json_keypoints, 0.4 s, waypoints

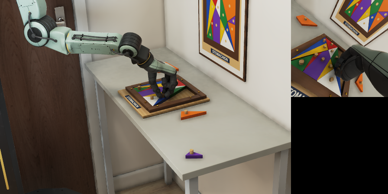R 498 -256 43, 2 1 -100, 100 -3 2, 6, tips 19 43 148, 31 68 150, 8 68 149, -14 50 71. Base. Camera -303 -1739 834, 40 81 -43, 88 -47 -6
{"arm": {"points": [495.8, -257.1, 163.4, 485.0, -255.6, 43.2, 511.2, -256.3, 43.7], "thumb": [19.4, 42.8, 148.1], "index": [30.6, 67.9, 150.0], "middle": [7.7, 68.4, 149.1], "ring": [-13.6, 49.9, 71.3]}, "base": [0.0, 0.0, 0.000]}

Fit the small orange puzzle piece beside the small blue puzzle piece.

{"arm": {"points": [495.9, -257.3, 163.6, 476.7, -255.6, 43.2, 519.7, -256.7, 44.0], "thumb": [19.4, 35.1, 149.0], "index": [30.5, 76.7, 149.9], "middle": [7.9, 76.4, 149.9], "ring": [-13.6, 47.9, 79.3]}, "base": [-0.1, 0.0, 0.000]}
